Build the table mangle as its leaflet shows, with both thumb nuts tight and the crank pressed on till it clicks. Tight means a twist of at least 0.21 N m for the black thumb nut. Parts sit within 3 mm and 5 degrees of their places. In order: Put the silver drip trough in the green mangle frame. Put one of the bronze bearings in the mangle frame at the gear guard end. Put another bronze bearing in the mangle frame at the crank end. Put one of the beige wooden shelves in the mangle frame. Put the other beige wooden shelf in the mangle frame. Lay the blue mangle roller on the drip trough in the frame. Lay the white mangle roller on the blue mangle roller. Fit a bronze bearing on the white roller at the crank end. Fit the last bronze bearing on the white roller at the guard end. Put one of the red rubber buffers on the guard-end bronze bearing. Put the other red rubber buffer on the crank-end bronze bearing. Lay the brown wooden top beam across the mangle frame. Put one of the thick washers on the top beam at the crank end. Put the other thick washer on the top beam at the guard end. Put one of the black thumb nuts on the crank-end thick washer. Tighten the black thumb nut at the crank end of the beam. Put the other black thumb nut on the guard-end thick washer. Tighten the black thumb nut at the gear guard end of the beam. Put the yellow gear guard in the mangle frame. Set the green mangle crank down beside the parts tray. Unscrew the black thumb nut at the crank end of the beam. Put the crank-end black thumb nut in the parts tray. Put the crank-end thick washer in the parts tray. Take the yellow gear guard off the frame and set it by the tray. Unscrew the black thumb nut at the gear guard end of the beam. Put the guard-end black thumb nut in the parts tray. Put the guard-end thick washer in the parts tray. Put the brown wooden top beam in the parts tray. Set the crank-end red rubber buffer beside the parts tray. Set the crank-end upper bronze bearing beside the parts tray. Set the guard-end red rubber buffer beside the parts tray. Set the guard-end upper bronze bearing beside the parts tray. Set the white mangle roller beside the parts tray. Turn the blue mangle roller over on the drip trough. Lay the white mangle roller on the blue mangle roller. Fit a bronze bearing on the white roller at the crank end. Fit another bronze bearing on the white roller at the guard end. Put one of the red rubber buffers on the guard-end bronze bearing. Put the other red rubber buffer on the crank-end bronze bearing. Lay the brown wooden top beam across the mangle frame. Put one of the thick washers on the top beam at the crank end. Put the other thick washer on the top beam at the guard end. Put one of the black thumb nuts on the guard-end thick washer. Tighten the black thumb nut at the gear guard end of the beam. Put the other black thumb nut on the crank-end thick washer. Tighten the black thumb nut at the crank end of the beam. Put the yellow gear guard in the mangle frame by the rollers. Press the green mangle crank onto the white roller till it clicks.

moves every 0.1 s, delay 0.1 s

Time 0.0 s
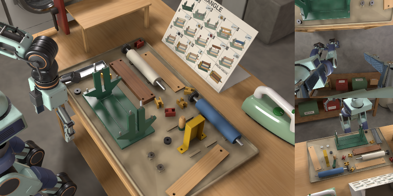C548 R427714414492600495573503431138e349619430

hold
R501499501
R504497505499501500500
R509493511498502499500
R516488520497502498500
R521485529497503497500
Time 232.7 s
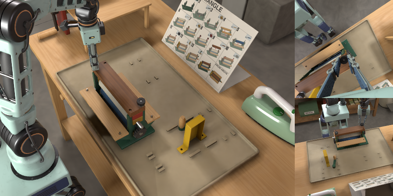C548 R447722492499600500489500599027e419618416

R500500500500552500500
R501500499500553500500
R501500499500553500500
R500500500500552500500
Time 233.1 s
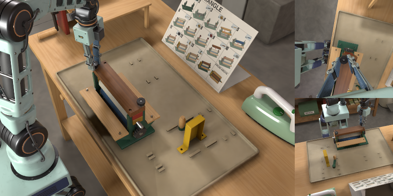C548 R447722491500600500563501578027e418618416

R500500500500552500500
R500500500500552500500
R500500500500552500500
R500500500500552500500
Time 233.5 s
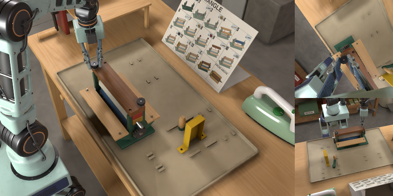C548 R447722491500600499600500501027e418618416

R501500500500552501500
R501500500500552500500
R501500500500552500500
R501500500500553500500
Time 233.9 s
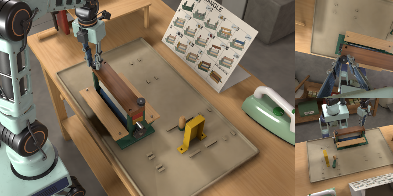C548 R447722491499600499579500438027e417618416

R501500500500553500500
R501500500500553500500
R501500500500553500500
R501500500500552500500
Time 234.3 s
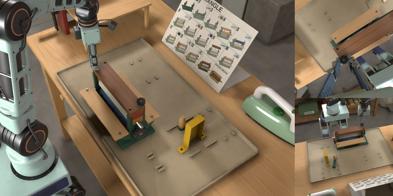C548 R447722492499600499501499400027e417618417

R501500499500552500500
R501499499500552500500
R501499499500552500500
R501499499500549500500
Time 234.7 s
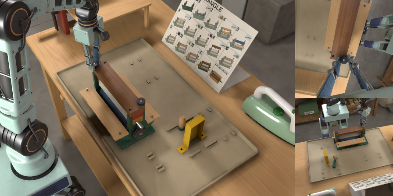C548 R447722492499600500438499421027e416618417

R501499499500530500500
R501499499500511500500
hold
hold
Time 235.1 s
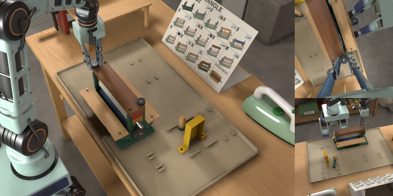C548 R447722492499600500414499450027e416618417

R501499499500512500490
R501499499500524500500
R501500499500528500500
R501500499500528500500
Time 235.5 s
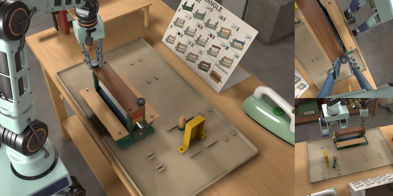C548 R447722492499600500404499471027e416618417

R501500499500527500500
R501500499500525500500
R501500499500523500500
R501499499500522500500
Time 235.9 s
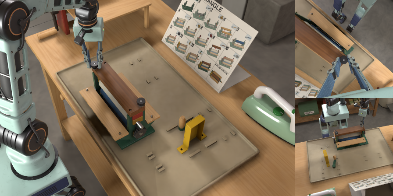C548 R447722492500600500401500513027e416618417

R500499499500514500500
hold
hold
R500499499500501501515
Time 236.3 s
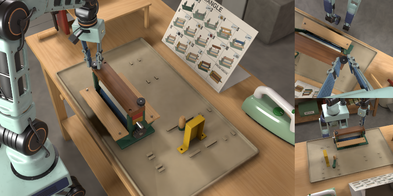C548 R447722492500600500403500524027e416618417

R500499499500501501514
hold
R500500500500500500500
R500499500
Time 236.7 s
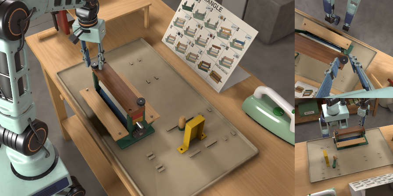C548 R447722491499600500403499525041e416618417

R501492499500499500500
R504483498500498500500
R516477491500495500500
R529477484500491500540
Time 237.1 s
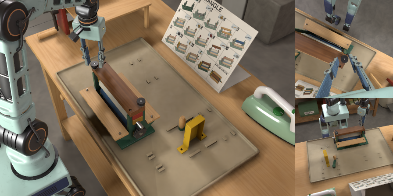C548 R449717491499600500403499523041e415617414

R538487478500489500540
R542498475500488500540
R544503474500488500532
R545504473499488499500
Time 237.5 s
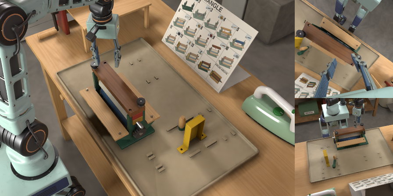C548 R465712481499600500400499506072e417617412

R546504473499488499500
R545503474500489499500
R545503474500489499500
R544504474500488499500
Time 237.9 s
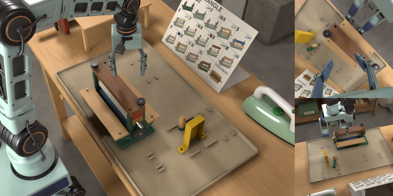C548 R485714469499600500401499489084e423618414

R545504474500488500500
R546503474500488500500
R545504474499488499500
R544504474499489499500
